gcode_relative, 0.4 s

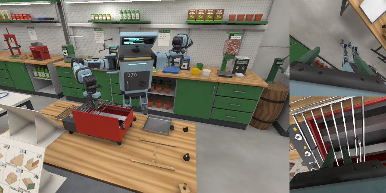R 510 -403 1048, -1 0 -100, 50 87 -1, 25. L 298 314 1258, 0 0 -100, 0 -100 0, 110. Base. Camera 1495 -263 1615, -86 21 -46, 24 97 0

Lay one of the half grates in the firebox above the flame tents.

T1 G91 G1 X9.3 Y9.1 Z-4.0 A0.0 B0.0 C0.0 S0.0
